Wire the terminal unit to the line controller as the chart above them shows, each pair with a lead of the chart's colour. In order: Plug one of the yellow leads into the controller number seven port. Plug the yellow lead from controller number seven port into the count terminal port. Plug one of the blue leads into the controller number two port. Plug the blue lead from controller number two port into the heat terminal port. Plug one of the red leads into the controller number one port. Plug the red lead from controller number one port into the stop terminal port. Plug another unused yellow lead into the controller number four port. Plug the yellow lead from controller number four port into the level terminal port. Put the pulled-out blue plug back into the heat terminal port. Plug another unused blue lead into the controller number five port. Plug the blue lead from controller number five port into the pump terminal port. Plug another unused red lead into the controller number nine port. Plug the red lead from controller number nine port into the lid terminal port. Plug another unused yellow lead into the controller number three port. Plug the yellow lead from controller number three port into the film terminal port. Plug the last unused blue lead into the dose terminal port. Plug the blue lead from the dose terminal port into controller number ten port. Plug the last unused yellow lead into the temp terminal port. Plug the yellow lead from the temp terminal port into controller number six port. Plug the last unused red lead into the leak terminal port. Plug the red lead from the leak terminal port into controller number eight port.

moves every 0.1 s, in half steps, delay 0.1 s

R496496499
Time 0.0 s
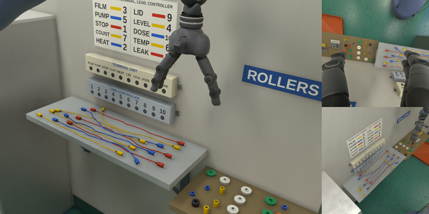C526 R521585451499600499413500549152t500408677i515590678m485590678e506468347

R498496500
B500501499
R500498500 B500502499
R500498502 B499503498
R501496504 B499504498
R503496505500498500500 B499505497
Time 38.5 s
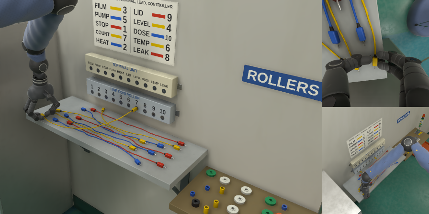C526 R372674568492599509424500435010t500480659i515509660m485517660e426526483

Rt500509496i500496497m500494497
Rt500510495m500493497
Rt500507497m500495498
R498498500t500508496i500495497m500494498
Rt500509495i500493496m500493497
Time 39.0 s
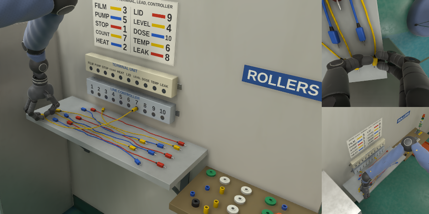C526 R372674568492599509424500435006t500483658i515509659m485514659e426526483

hold
Rm500493497
hold
hold
R498496500
R498490500
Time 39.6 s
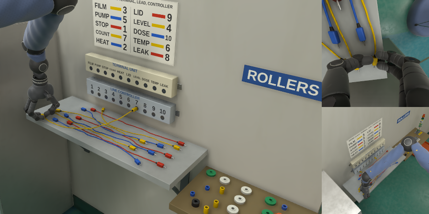C526 R372674568492599509424500435005t500484658i515509659m485514659e426526483

R498480500
R498464500
R496448499e499468494
R494428499500506500500e500454488
R497416495500512500500e505450481
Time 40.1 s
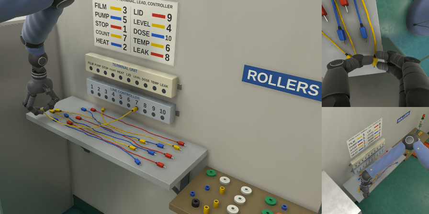C526 R372663568492599510423500436005t500484658i515509659m485514659e426518481

R516422488500524500500e517458468
R537436485500532500500t500511494i500492496m500492496
R557452483500536500500t500512494i500491496m500491496
R570460480500536502500t500513493i500489495m500490495
R578466478498536502500m500489495
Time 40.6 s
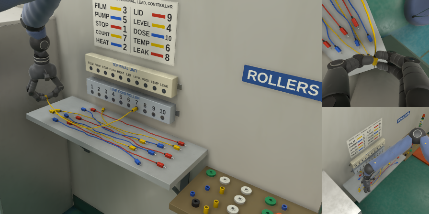C526 R384647564495599512408500461005t500484659i515509660m485514660e434510469

R580468478498538500500t500513492i500489494e534490451
R580470478500538498500t500514492i500488494e532490450
R580468478500536498500e532492448
R583470476500536500500e530496452
R583470476500536500500e528496452
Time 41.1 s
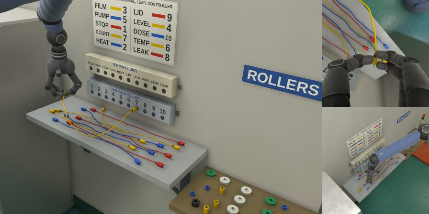C526 R406639558499599514400500495004t500484659i515509660m485513660e443507454

R582470478500536500500e523496457
R580466482500538500500
R577462488500538498500
R572462495500536498500
R564458508498536498500
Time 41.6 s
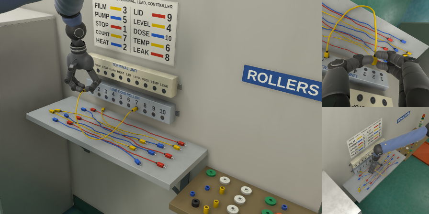C526 R430630554504599513405500532004t500484659i515509661m485513660e449505443

R555454521498536500500
R545458537500532500500e484492526
R539468549500528498500
R531484549500518498500
R524498540
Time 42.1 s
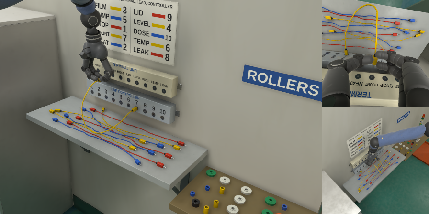C526 R442622564507599512416500554004t500484659i515509661m485513660e445503450

R513504522
hold
hold
R494496499500500498500
R496496499
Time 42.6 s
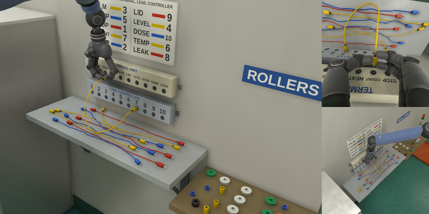C526 R444623567508599512416500554004t500484659i515509661m485513660e444504452

hold
hold
hold
R498496502
R499494506502500498500
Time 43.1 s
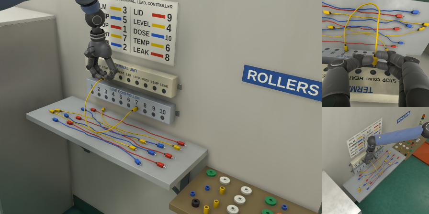C526 R444623567508599512416500554004t500484659i515509661m485513660e444504452

R503494509
R503494507505498497500
R503494507
R503492507504498499500
R503496509502500498500
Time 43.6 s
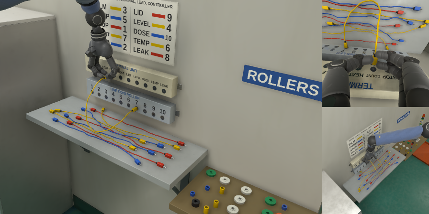C526 R445622569509598515415500553004t500484659i515509661m485513660e444504451

R503500509
R503502509
R503500507
R503498507
R503496509
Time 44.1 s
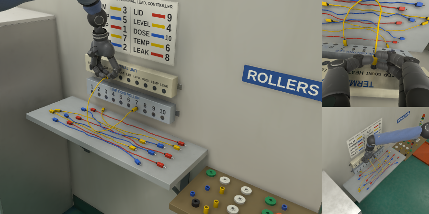C526 R447623571510598515415500553004t500484659i515509661m485513660e444505453

R502496510
R504496513
R504496513t500515491m500489495e492502515
R506496513
R508496515
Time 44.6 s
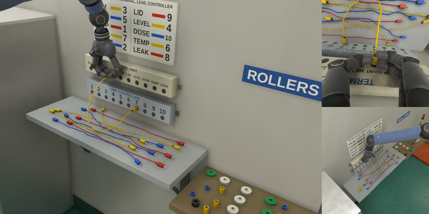C526 R448622573510598515415500553004t500484660i515509661m485513660e442505455

R510498516
R498498502
hold
hold
hold
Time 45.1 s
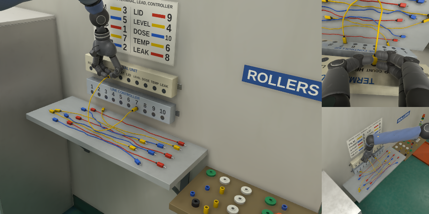C526 R448622573510598516415500553004t500484660i515509661m485513660e442505455

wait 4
R502496510
R506496515
R508496515
hold
hold
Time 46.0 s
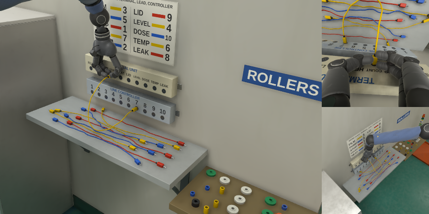C526 R449622573510598515415500553004t500484660i515509661m485513660e442506456

R503496509t500513492i500490494m500490495
R498496502500500500500t500505496i500499497m500498498
Rt500496498i500509498m500506499
R498496502t500493499i500512499m500509500
R496494501t500492500i500512501m500510502
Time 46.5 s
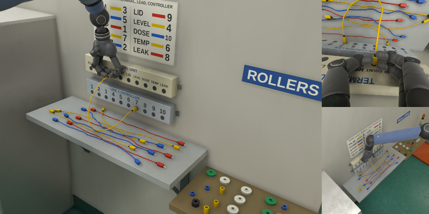C526 R449623573510598515415500552008t500482658i515513659m485513658e443506455

Rt500495501i500506501m500511503
R494492501t500499500m500510502
R494490499m500508502
R488476488500498500500
R478464474500492500500
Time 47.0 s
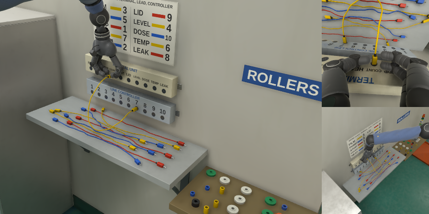C526 R448621573510598516415500552024t500477658i515521660m485526661e443504454

R466472470498482498500m500497500
R457492477496472497500m500496499
R453514487496466497500m500496499e495494505
R451530492497464495500
R448536494499464496500
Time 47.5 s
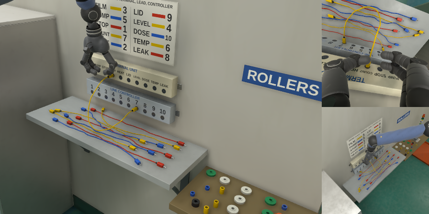C526 R438620567508598516405503532023t500477658i515521660m485523660e443500451

R450538494499464496500m500499500
R450538494498464498500
R448536494498466498500
R448536494499466496500
R448538494499464496500e493510517
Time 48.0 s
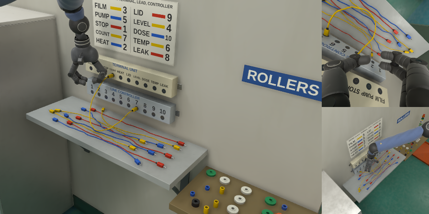C526 R425631566506598517400506499022t500477658i515521660m485522660e442503454

R450538494501464496500e493510517
R451536492501466496500
R451536492501466496500
R450538494501464496500
R450538494501464496500
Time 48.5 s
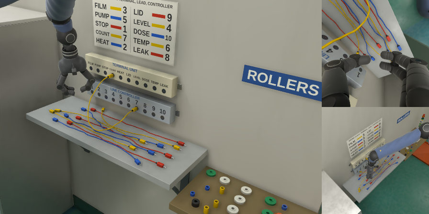C526 R413641564505598518406511467022t500477658i515521660m485522660e440505458

R448538494501464496500
R450536494501466496500e491514521
R450536494503466496500e491514521
R450536494503466496500
R450538494503464496500
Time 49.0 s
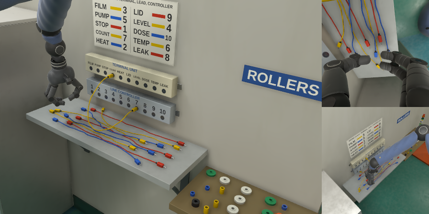C526 R400652563502598520423514438022t500477658i515521660m485522660e438508464

R451544492503464496500
R454548495503468496500
R470550497502478498500e504552515
R488548498502488500500e518568501
R498532498e517552495
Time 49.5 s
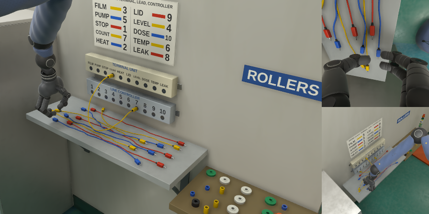C526 R389665561499598522443517420022t500477658i515521660m485522660e438518467

Re509522495
hold
hold
hold
hold
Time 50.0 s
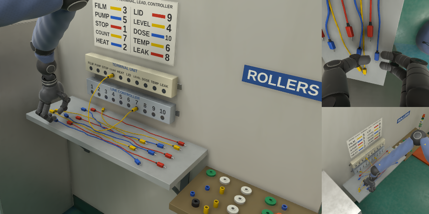C526 R389668561498597522444517419022t500477658i515521660m485522660e439520467

R498508500
R498516500t500503499i500497499m500497499
R498522500t500503500i500498500m500497500
R498522500t500504499i500497499m500497499
R498520500t500501501i500499501m500499501
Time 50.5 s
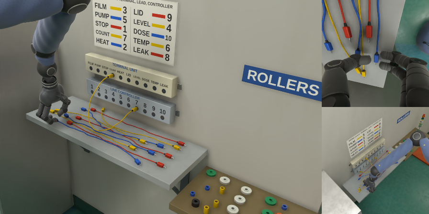C526 R390672561498597522444517419018t500479658i515520660m485519660e439524468

R500512500500500498500t500502499i500497499m500497499
R498506500t500499501i500500501m500500501
hold
Ri500503503
Ri500504503m500501500
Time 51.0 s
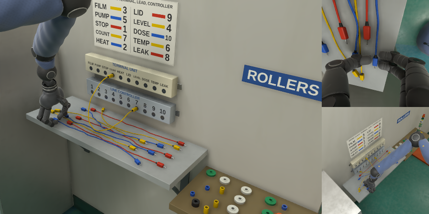C526 R390674561499598522444517419015t500480659i515517658m485518660e438525469

Rt500504500i500499503m500496500
Rt500506500i500498503m500495500
R500500502i500497502m500495500
R500500502t500499500i500497502m500498500
R498500500t500498499i500496501m500500499
R498498500i500496501
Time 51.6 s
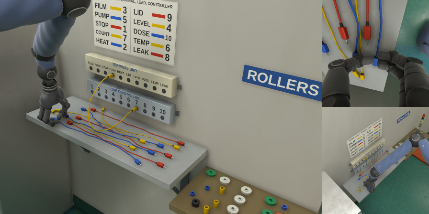C526 R390674562499598522444517419008t500483659i515513659m485515661e438525469

Ri500496501
Ri500496501
Rt500501500i500501500
Rt500506497i500497498m500496498
Rt500511494i500493495m500492496
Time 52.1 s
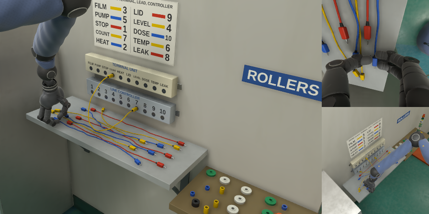C526 R390674562499597522444518419008t500482659i515509660m485515660e439525469

Rt500514493i500490495m500489495
Ri500490495
hold
Rm500489495
Ri500489494
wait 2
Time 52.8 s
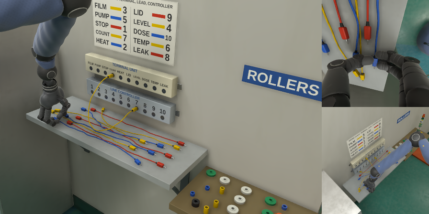C526 R390674562498597522444518419004t500485658i515509660m485514660e439525468

R498490500
R498480500
R498464500
R496448499500502500500
R494434499498508500500e497462491
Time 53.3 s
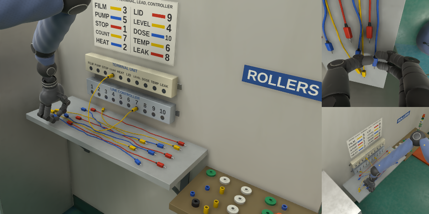C526 R390667561499597522443518420004t500485658i515509660m485514660e439521466

R492428497498516502500e495456491
R497438495498526502500
R505456493495532503500
R513470494495534503500
R522480491497536504500
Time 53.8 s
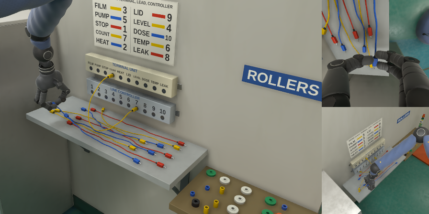C526 R391654560502598520425514435004t500485658i515509660m485514660e439513464

R526486490497536504500
R528490490497536504500
R530492492498536502500e507506491
R531494497498534502500e505506495
R530494503497534504500e507510495
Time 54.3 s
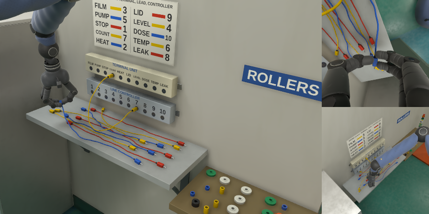C526 R400651558505598517408511464004t500485658i515509660m485514660e442513460

R530496505499536504500e507516497
R529496509499536504500e507518497
R529498509499534504500e504518501
R528496512500536502500
R526498514500536502500
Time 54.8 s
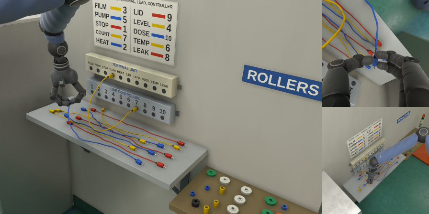C526 R409651560507599514400507500004t500485658i515509660m485514660e443517459

R525498520499536504500
R525498524501534504500
R524496530502534502500
R521498532502536502500
R521498536502536502500e488518522
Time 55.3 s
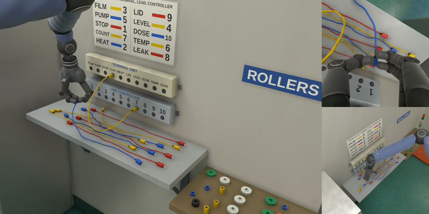C526 R416651568507599513406503533004t500485658i515509660m485514660e443522462

R523498536502534502500e488520522
R524500538502532502500e488524522
R524504538502528502500e486526526
R524506538502520502500e484522528
R521506534502510500500
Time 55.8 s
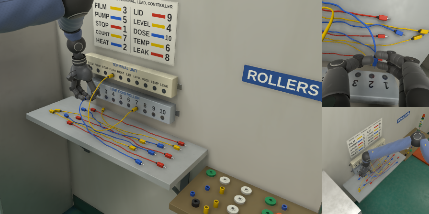C526 R423653577507599512416500554004t500485658i515509660m485514660e439526468

R511502520
R503498507
hold
hold
hold
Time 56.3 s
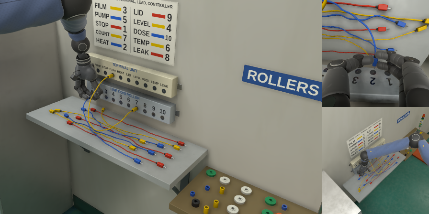C526 R425653580508599512417500555004t500485658i515509660m485514660e438527470

hold
R498498502
R501496504498502500500
R505494507498502502500
R507494507
R505494507498500502500
R503496507
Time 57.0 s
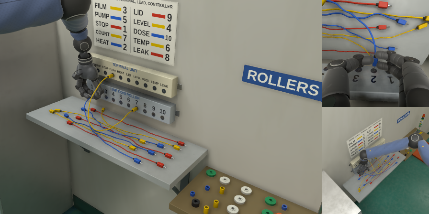C526 R426653582507599511417500556004t500485658i515509660m485514660e437528472

R503500509
R503502509
R503502507
R503500507
R503496509
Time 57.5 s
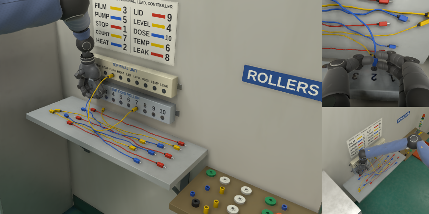C526 R428653584507599510417500556004t500485658i515509660m485514660e435529473

R505496509
R504496511
R504496511
R506496513
R508496515
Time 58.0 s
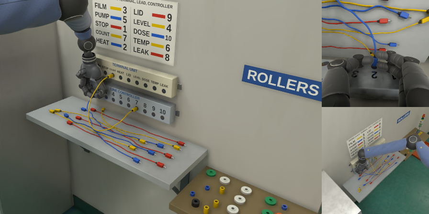C526 R429653585507599510417500556004t500485658i515509660m485514660e434529475

R510498516
R498498500
hold
hold
hold
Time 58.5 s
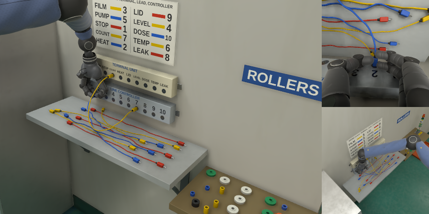C526 R430653586507599510417500556004t500485658i515509660m485514660e434529475

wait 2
Rt500513493
Rt500509495i500494496m500493496
Rt500500499i500504499m500500499
R498498502500500500500t500493501i500512500m500506500
R496498501t500492501i500513501m500507500
Rt500492502m500508500
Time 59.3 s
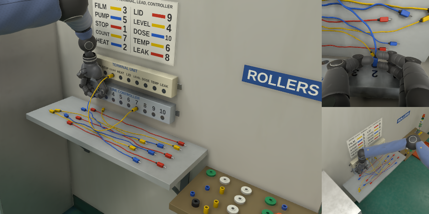C526 R430653586507599510417500555012t500481658i515516659m485516659e434530475

R496494499t500497500i500504500m500507501
R493490495m500506501
R483482481500502500500
R472474461500506500500t500501500m500500501
R455474436500514500500m500498500
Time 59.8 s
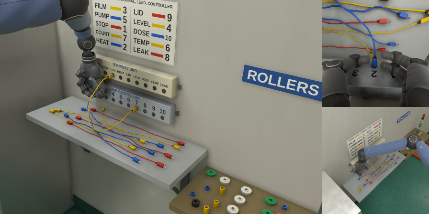C526 R427651583507599511417500556024t500476658i515522660m485525660e437527471

R442478420500524500500m500497500e528488460
R437484413498530500500e526492462
R435486413498532502500e524496465
R435490411498532502500e524502465
R437490411498532502500e515480470
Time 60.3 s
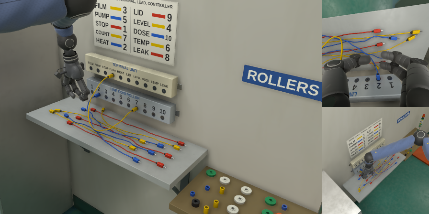C526 R412646561510599509433500575022t500477658i515522660m485522660e445524459

R439490408498534502500e508460473
R450490407498536502500e510474473
R480498408498538502500e525500457
R515506413498538502500e533510444
R550512423498538502500e536514435
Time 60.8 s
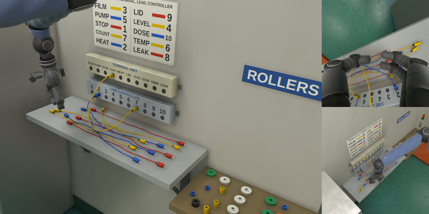C526 R402645536512599506461499592022t500477658i515522660m485522660e450519448

R572514430498536502500e538516427
R583516436498534502500e539520421
R584518438498532500500e534520424
R584518438498532500500e530518426
R584516438498532500500e528520423
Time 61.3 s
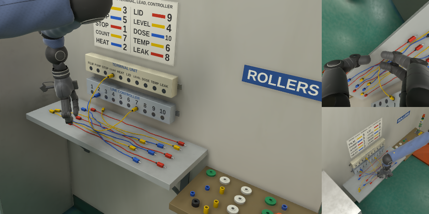C526 R423650518512599501493500600022t500477658i515522660m485522660e460523427

R586516438500532500500e526522421
R586518438500534498500e521520426
R586518438500534498500e517518432
R584516440500532500500e514520433
R584514440500532500500e515522431
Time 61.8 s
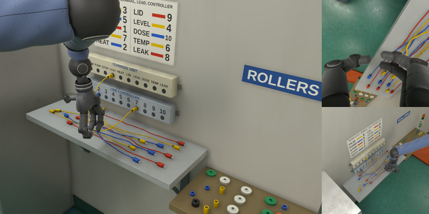C526 R447655501511599497524500597022t500477658i515522660m485522660e465527407

R586516438498532498500e512522437
R588518443498532498500e509520445
R587522451500534498500e507524453
R580528480500534498500e504526488
R571536511500530500500e500528526
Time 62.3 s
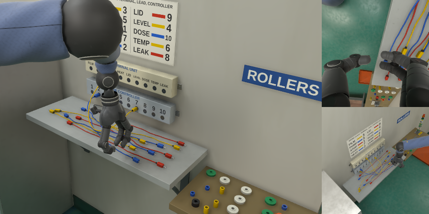C526 R473663487510599493555500583022t500477658i515522660m485522660e468532394

R553534535500520500500
R532524539500510498500
R512512524
R501500508
R498496500
